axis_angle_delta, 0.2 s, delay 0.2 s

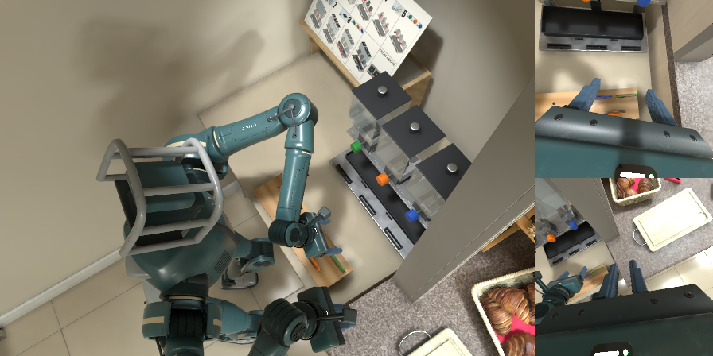R 420 -216 443, 56 14 -82, 25 -97 1, 20. L 411 29 214, 58 19 -80, 30 -96 -2, 79. Base. Camera 358 -338 1392, -9 42 -90, 99 0 -11

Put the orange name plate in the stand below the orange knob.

right position: 0.0 0.0 0.0
left position: -5.5 -2.3 -7.8; rotation: 0.06 -0.17 0.98 12.3
base: 0.0 0.0 0.0
